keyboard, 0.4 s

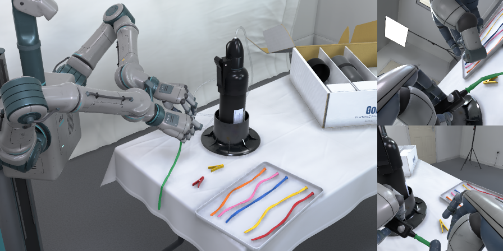R -10 865 1387, 14 79 60, 97 1 -25, 22, tips 17 20 106, 17 76 106, 6 37 87, -9 32 79, -18 32 70. L 3 864 1475, 51 84 20, -82 39 42, 19, tips 15 -29 123, 21 -62 123, 4 -62 124, -12 -54 119, -27 -56 107. Camera 1007, 0 52 85, 100 -1 0

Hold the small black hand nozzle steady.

R> a4 r12 s30 e3 z2 L> a13 r2 w77 k2 e5 j8 x15
